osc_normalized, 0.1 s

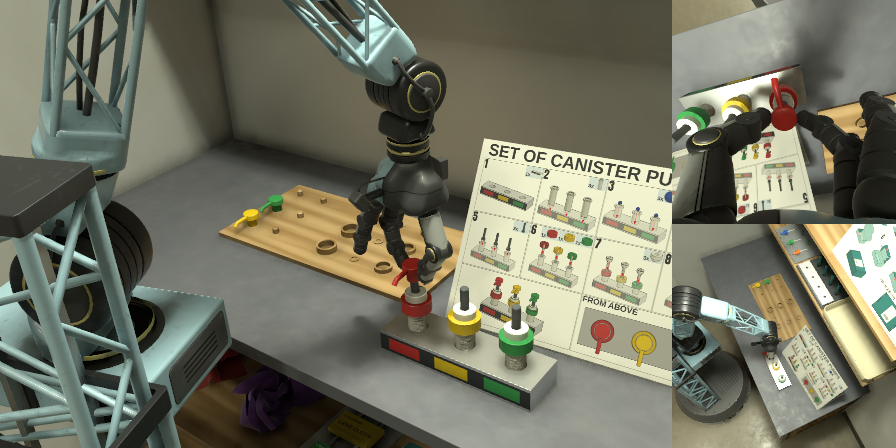R 366 -332 1008, 0 1 -100, 58 82 1, 29, tips 0 -27 175, 30 98 175, 0 25 178, -30 95 176. Camera -602 -660 1637, 80 37 -48, 37 -92 -10

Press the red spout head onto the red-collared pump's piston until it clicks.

[0.000, 0.000, 0.000, 0.000, 0.000, 0.000, 0.54, 0.000, -0.030, 0.005, 0.000, 0.015, -0.007, 0.000, 0.024, 0.006, 0.000, 0.017, -0.005]
